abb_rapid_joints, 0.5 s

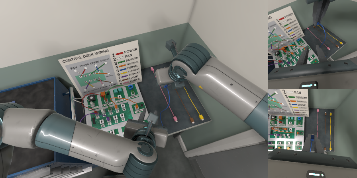R joints 134 52 -117 100 -75 79 35, 643 -349 292, 34 5 -94, 14 -99 0, 15. L joints 120 -14 -92 99 -109 83 102, 525 -271 260, 69 -20 -70, -27 -96 0, 35. Torso joints 590. Base. Camera 335 -225 805, 49 2 -87, -4 -100 -5
T_ROB_R: MoveAbsJ [133.9,52.5,-116.6,99.8,-75.1,78.8,35.2], vmax, fine, tool0;
T_ROB_R: g_MoveTo 14.7;
T_ROB_L: MoveAbsJ [119.7,-14.0,-92.5,99.3,-108.9,83.0,102.2], vmax, fine, tool0;
T_ROB_L: g_MoveTo 34.7;
Set_torso [589.8];
Set_base [0.0,0.0,0.0];

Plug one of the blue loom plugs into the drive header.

T_ROB_R: MoveAbsJ [141.1,46.7,-118.7,90.1,-67.1,92.8,50.1], vmax, fine, tool0;
T_ROB_R: g_MoveTo 0.0;
T_ROB_L: MoveAbsJ [119.7,-14.0,-92.5,99.2,-108.8,83.0,102.1], vmax, fine, tool0;
Set_base [-0.1,0.2,0.0];
